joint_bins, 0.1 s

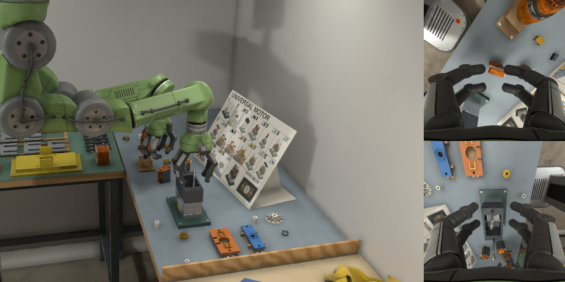R joints -13 -10 79 30 139 121 -28, 520 -100 970, 1 0 -100, -100 1 -1, 56, tips 18 -36 147, 18 36 146, -18 36 146, -18 -36 147. L joints -4 -12 45 71 132 128 -2, 477 185 904, 2 5 -100, 76 65 5, 28, tips 18 22 130, 18 -22 131, -18 -22 131, -18 22 131. Torso joints 823. Base. Camera 123 -1384 1703, 30 86 -42, 95 -30 7

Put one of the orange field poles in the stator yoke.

134 113 134 136 129 126 124 68 128 131 128 128 126 128 128 126 128 128 130 128 131 147 116 115 133 117 145 56 128 128 128 128 128 128 128 128 128 128 128 128 128 128 128 128
